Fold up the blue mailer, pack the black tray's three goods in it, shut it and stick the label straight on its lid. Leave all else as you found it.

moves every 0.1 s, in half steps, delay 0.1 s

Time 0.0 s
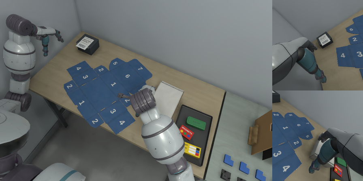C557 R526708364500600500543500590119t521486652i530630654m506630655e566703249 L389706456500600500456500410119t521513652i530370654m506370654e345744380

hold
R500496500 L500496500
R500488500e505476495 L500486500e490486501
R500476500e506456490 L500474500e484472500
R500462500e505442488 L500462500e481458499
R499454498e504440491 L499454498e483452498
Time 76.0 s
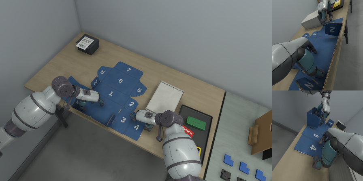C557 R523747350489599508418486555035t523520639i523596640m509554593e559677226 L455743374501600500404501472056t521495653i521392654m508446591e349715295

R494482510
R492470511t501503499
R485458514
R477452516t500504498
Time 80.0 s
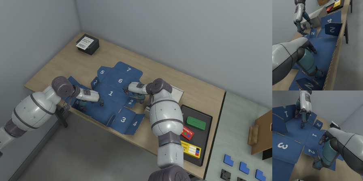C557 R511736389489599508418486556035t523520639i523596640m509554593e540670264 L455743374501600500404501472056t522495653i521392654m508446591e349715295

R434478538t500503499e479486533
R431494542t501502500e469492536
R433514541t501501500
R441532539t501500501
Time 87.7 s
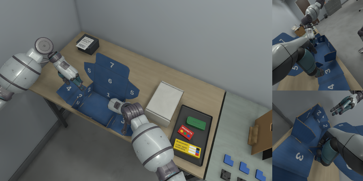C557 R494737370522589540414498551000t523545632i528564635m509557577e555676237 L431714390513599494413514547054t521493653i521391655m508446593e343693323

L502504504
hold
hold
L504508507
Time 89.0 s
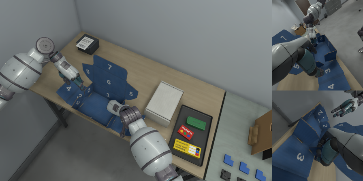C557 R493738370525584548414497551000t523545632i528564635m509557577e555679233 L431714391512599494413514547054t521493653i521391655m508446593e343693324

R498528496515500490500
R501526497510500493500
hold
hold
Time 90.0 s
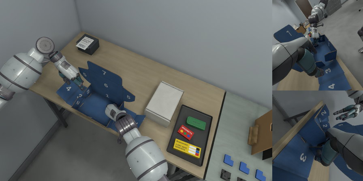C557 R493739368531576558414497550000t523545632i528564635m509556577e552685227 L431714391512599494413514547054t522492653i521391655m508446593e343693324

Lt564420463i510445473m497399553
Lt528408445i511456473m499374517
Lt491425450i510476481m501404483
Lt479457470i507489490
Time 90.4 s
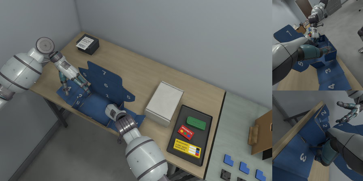C557 R493739368531576558414497550000t523545632i528564635m509556577e552685227 L431715391512599494413514547050t597417622i531335631m505358655e343693324

Lt488484488i504493493m500487489
Lt490495499m500492492
L488522504496500493500m500494494
L468556503493500481500t494498500
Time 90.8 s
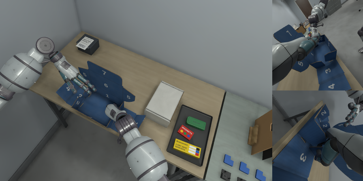C557 R493739368531576558414497550000t523545632i528564635m509556577e552685227 L431715391512599494413514547035t578374592i538323620m506314630e343693324

L448586504490500471500
L442596505490500467500t500499499
L449592506489500470500
L463586503491500478500
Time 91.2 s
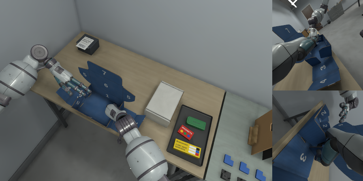C557 R493739368531576558414497550000t523545632i528564635m509556577e553684227 L423728391529595488417531546035t572372592i538322619m506311626e339698317

L484572504495500487500
L500558509
L512544514
L516532523
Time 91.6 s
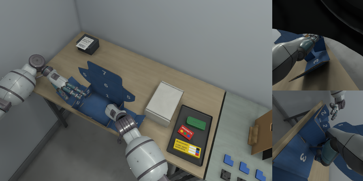C557 R493739368531576558414497550000t523545632i528564635m509556577e552685227 L419742392540590484421543544035t573372592i538322619m506311626e341701314

L521526528
L521528528i500502502
L519530524
L515532517i501503503
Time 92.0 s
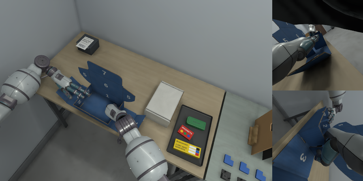C557 R493739368531576558414497550000t523545632i528564635m509556577e552684227 L423747396540590483421543544036t573372592i537321617m506311626e347699318

L518528509i501503504
L521524496i502503504
L519520493
L512516496i502505507m497503504
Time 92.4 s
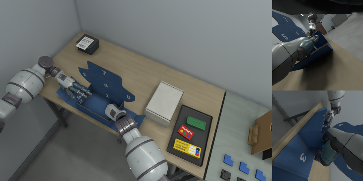C557 R493739368531576558414497550000t523545632i528564635m509556577e552684227 L426751398542589483422545544038t573372592i536319615m509308623e352698320

Li503507508
Lm496504505
Li502510511m496505505
Li502508510m496505505
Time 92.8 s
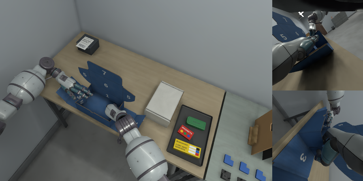C557 R493739368531576558414497550000t523545632i528564635m509556577e552684227 L427751397543589483423546544038t573372592i537319615m508308623e352699320

Lm496504505
Rt503513494i503487492m500500501 Li503508510m496504505
R505514504t501504498i501496498 Li503510512
R505510504t500499500i500501500 Lm496504505
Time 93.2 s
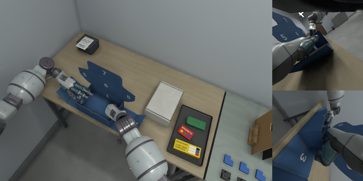C557 R493739368531576557414497550000t523545632i528564635m509557577e552684227 L427751397543589483423546544037t573372592i537319615m507310625e352699320

R505506504
R505502504t500499500 Lm495504504
Rt500499500i500501500 Li503510511m495504504
Rt500496500i499503500
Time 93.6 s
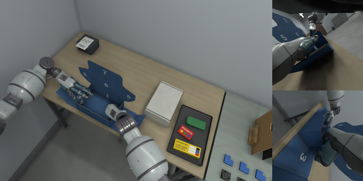C557 R493739368531576557414497550000t523544633i528565636m509556578e553684227 L427751397543588483423546544037t573372592i538320617m506310626e352699320

Rt500492501i498510500m500500503 Li503510511m497504504
R501502502496500502500t501489501i498514500m500498509 Li502511511
R500482500486502507500t501489501i498514500m500498513 Li502511511
R501464497474502515500t501490500i499512500m500499510 Li502512512m498504504
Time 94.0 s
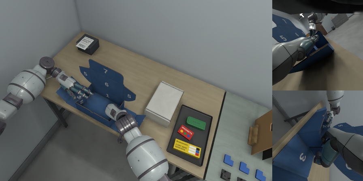C557 R493738368530577556414497550011t524535633i526576636m509555582e553684227 L427750397543589482423546544035t573372592i538322618m505311626e352699320

R501452497469504518500t500490502i499511500m499500512
R502448495467504519500t498489507i499511500m500500505 Lm499504505
R501448493467504519500t498493506i499508501m500500502e517450538 Li501511511m500504505
R505450493468502521500t499497503 Li500511511
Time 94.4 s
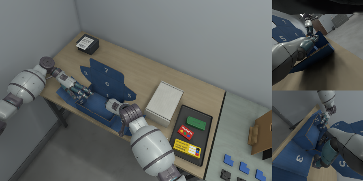C557 R492729366521590538415497553030t523522638i525591636m508554595e557676233 L427750398543588482423546544035t573372592i539323619m504311626e352699320

R514454488472500523500t501500499 Lm500503504
R528460481478500527500t501502497 Li500511511
R546464472487498531500t501502496
R561472462493496535500
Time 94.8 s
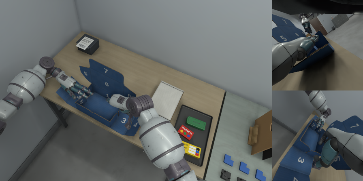C557 R495720362506597523416493554032t524522637i524593636m509554593e560668236 L427750398543588482423547544035t573372592i538324620m506310625e352699320

R569478458497496538500 Lm499504505
R571478459499496538500
R571478459499496538500 Lm500504505
R566480462500496536500 Li500510511m499503504
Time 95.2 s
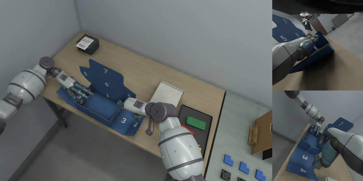C557 R507715353481596521419472552031t524523635i524593636m509554593e565668223 L427750397543588482423547544035t573372592i538324620m506309625e352699320

R543490478500498522500 Lm499503504
Li500510510m499502503
R500502504 L500522500i501510510m498504505
Lm498506506
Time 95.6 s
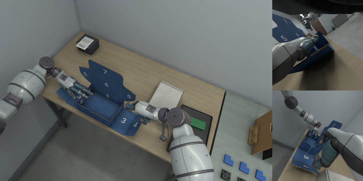C557 R514713348468592521423462551031t524523635i524593636m509554593e566670216 L427750397544588482423547544036t573372592i537324621m507308623e352699320

Li501509509m498506507
Li501509509m498505505
Lm498505504
R500506500 Li501509509m498504504
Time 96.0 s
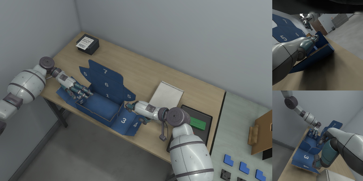C557 R514713348469593521423462551031t524523635i524593636m509554593e566670216 L427750397543588482423547544035t573372592i537323620m507311626e352699320

R499508498 Lm498504504
hold
Li502509510
Lm499504505
